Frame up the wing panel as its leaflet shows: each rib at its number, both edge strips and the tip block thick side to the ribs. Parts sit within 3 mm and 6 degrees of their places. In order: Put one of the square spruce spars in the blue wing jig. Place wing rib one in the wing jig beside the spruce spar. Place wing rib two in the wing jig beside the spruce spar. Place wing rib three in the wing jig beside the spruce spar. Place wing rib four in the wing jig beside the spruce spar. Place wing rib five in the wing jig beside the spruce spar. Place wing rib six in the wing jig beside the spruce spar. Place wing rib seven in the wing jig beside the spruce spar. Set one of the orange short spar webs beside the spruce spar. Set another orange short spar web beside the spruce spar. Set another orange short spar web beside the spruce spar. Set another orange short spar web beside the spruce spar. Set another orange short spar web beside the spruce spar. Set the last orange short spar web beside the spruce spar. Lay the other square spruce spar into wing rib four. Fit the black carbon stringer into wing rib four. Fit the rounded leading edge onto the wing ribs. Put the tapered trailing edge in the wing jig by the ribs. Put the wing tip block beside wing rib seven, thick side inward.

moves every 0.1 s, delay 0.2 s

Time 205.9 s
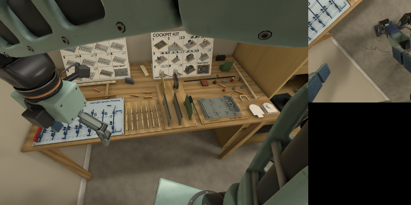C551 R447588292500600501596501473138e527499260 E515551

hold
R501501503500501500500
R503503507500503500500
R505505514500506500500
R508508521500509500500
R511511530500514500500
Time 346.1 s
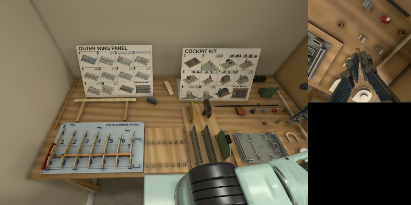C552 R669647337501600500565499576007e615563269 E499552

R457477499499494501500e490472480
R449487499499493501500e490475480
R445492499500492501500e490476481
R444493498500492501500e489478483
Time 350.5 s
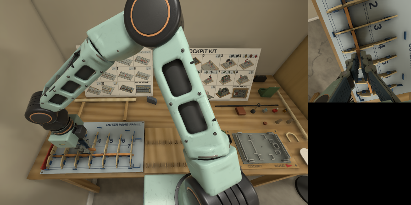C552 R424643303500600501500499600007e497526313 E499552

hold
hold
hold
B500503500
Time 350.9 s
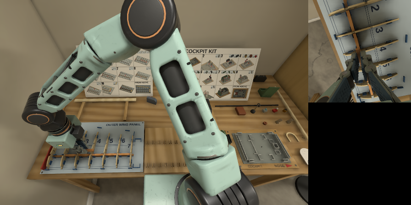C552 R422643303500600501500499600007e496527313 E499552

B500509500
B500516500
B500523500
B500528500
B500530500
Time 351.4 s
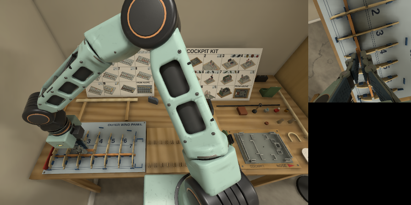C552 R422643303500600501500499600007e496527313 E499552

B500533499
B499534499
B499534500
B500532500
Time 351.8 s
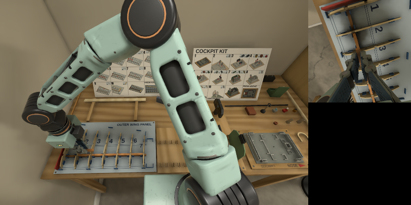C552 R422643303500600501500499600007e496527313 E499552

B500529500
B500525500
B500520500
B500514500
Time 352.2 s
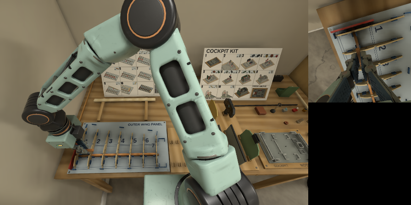C552 R422643303500600501500499600007e496527313 E499552

B500507500
hold
hold
R500503500
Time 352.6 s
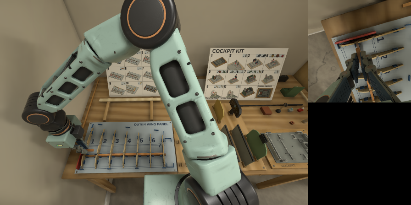C552 R422643303500600501500499600007e496527313 E499552

R500507499
R500513499
R500516499
R499514499
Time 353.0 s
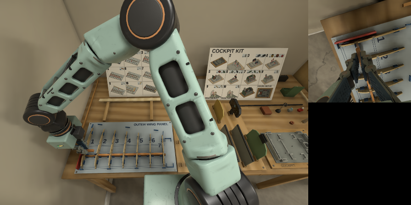C552 R422644302500600501500499600007e495527314 E499552

R500508499
R500504499
hold
hold
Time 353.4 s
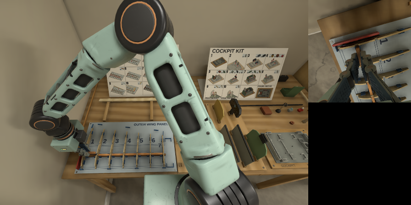C552 R422650302500600501500499600007e493530314 E499552

hold
R500501500
R500503500
R499505500
R499506500
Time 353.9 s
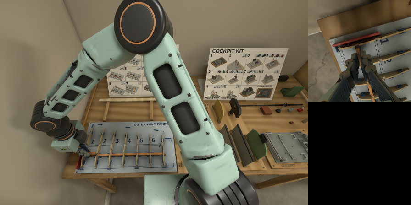C552 R422651302500600501500499600007e492530314 E499552

R500506500
R500505500
R500505500
R500506500
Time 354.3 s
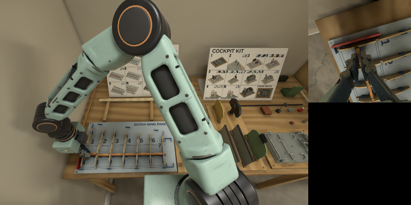C552 R422653302500600500500500600007e491531315 E499552

R500506500
R500505500
R500505500
R500505500
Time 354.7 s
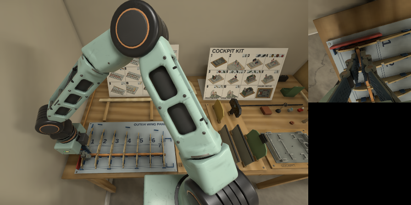C552 R422656302500600500500500600007e490532315 E499552

hold
hold
R500500500
hold
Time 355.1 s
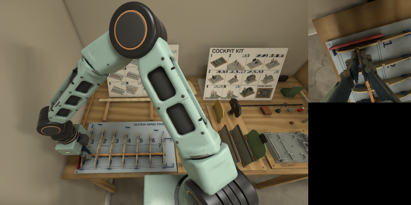C552 R422657302500600501500499600007e489533315 E499552

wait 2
R500501500500500500514
R500500500500500500508
R500500500
hold
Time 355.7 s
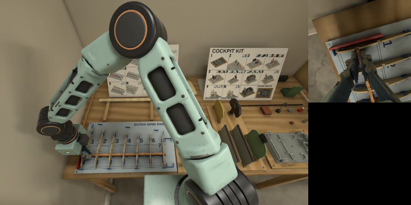C552 R422657302500600501500499600009e489533315 E499552

R500499500
R499495500
R499489501500499500500
R499481505501497500504
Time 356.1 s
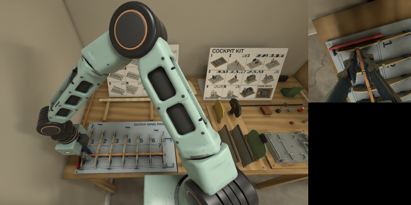C552 R422656302500600501500499600015e490533315 E499552

R497476512503493501500
R494474523505486501500
R491475534507480501497
R491480544507475501500
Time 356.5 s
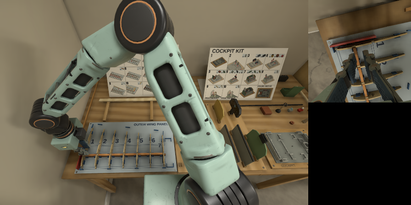C552 R421648306499600504491496600019e493529314 E499552

R492486550506472502500e516507516
R493493553505470502500e518515522
R494499555503468502500
R494505554501468501500
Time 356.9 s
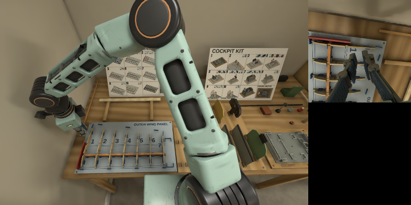C552 R418640322495599511460488591016e499529317 E499552

R495509555500468500500
R494511554500468500500
R492511554501469500500
R487509551501470501500
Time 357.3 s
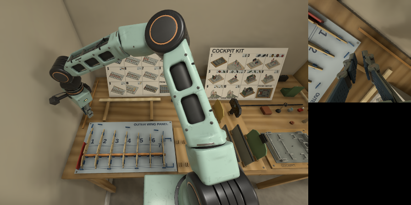C552 R416641347489599509422486561016e505541329 E499552

R483507548501471502500
R483505539501476502500
R484503531502481502500
R487501519502487502500
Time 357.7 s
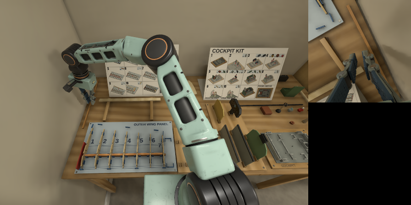C552 R411645372485599501403485517016e501558336 E499552

R491500511502492502500
R495499504
hold
hold
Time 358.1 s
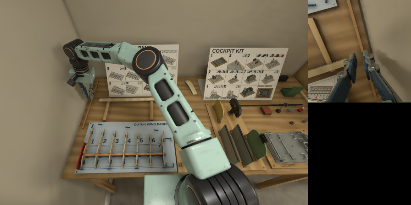C552 R406646379483599500401483500016e494567336 E499552

hold
R499504501
R497509501e498509501
R495517500
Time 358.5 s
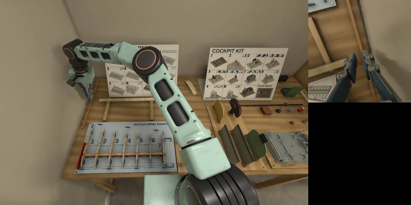C552 R406646379483599501401483500016e494567336 E499552

R494523499
R494525500
R494522500
R496518500
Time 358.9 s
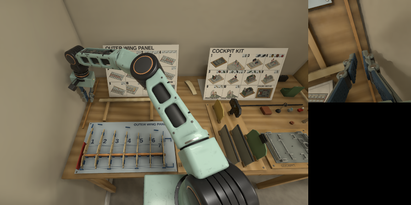C552 R404654379483599501401483500016e492572336 E499552

R498515500500500501500
R499511500
R500507500
hold
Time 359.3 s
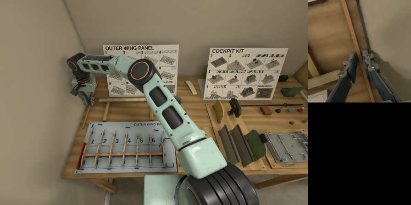C552 R403661380482598500402482500016e489577335 E499552

hold
R499502500500500500484
hold
hold
hold
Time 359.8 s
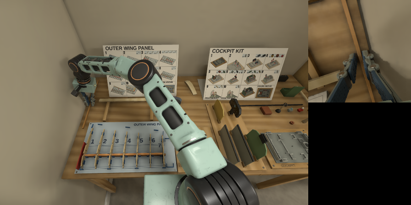C552 R402663380482598501402482500016e489578336 E499552

R500500500
hold
hold
hold
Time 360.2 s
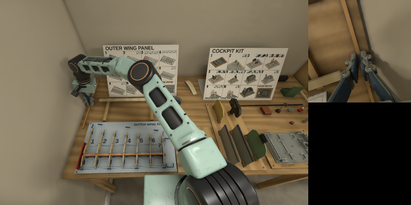C552 R402663380482598501402482500007e489578336 E499552

R500496500
R500489499
R500479497
R501472494
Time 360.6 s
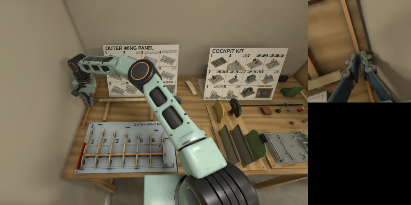C552 R403662379482598501402482500007e489578335 E499552

R503467484499500499500e512477500
R505465472e517472501
R507469462500500499500e520467500
R510476456500501499500e520467498
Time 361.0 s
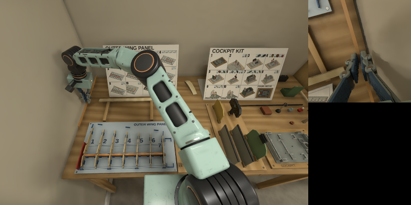C552 R403649374482598500402482500007e493570336 E499552

R513482453499505499500e520468496
R518485454498509498500e520468494
R525490456498514498500e522467492
R531495459499520499500e523465488
